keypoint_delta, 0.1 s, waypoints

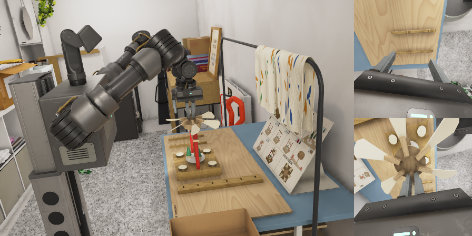R 15 416 1240, -2 100 7, -100 -1 -8, 9. L -10 476 1508, 0 100 0, -98 0 20, 88. Base. Camera 1407, -3 32 95, 99 11 0

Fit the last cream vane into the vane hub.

R499500501515500500489501497 L499501499502500502502499502 B500500500
